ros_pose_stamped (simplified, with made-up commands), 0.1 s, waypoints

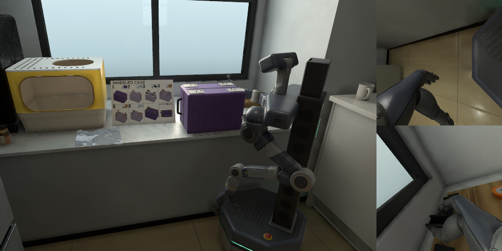R 598 -785 750, 67 -63 -41, -69 -73 0, 27, tips 15 25 124, 24 67 125, 6 67 125, -10 41 57, -22 41 51. L 127 305 428, -44 26 -86, -90 -4 44, 96, tips 15 12 123, 21 -106 124, 4 -106 125, -13 -107 122, -28 -104 102. Base. Camera -208 1329 1392, 46 -79 -41, -86 -51 3
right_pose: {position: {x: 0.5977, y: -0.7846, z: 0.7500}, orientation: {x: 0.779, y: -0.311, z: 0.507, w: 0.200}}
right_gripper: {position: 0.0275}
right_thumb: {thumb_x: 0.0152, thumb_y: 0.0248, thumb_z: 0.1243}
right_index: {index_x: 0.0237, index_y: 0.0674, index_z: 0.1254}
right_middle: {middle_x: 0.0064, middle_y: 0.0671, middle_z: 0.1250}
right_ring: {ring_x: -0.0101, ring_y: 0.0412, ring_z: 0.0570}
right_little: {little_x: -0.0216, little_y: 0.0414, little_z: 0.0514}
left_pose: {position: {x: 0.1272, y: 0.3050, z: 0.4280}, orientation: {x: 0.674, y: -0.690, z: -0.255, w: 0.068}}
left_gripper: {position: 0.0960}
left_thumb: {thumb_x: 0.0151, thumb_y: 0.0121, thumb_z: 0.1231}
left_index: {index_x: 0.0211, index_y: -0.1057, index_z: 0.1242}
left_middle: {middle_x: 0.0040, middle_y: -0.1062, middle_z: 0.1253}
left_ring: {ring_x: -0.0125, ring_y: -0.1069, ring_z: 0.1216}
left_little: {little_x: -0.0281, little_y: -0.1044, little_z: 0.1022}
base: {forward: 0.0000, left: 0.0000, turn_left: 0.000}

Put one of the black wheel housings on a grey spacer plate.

right_pose: {position: {x: 0.5977, y: -0.7846, z: 0.7540}, orientation: {x: 0.778, y: -0.309, z: 0.508, w: 0.203}}
right_gripper: {position: 0.0135}
right_thumb: {thumb_x: 0.0182, thumb_y: 0.0528, thumb_z: 0.1153}
right_index: {index_x: 0.0218, index_y: 0.0527, index_z: 0.1212}
right_middle: {middle_x: 0.0059, middle_y: 0.0544, middle_z: 0.1201}
right_ring: {ring_x: -0.0101, ring_y: 0.0422, ring_z: 0.0560}
right_little: {little_x: -0.0212, little_y: 0.0415, little_z: 0.0512}
left_pose: {position: {x: 0.1273, y: 0.3046, z: 0.4288}, orientation: {x: 0.674, y: -0.690, z: -0.254, w: 0.069}}
base: {forward: 0.0002, left: 0.0001, turn_left: 0.000}
